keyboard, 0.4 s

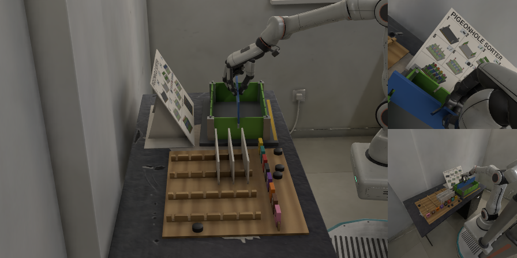R 148 772 1947, -8 99 8, -99 -8 6, 0, tips 21 55 176, 34 76 178, 9 77 178, -15 61 79, -31 59 72. Base. Camera 941, -1 43 90, 100 3 0

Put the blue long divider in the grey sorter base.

> f16
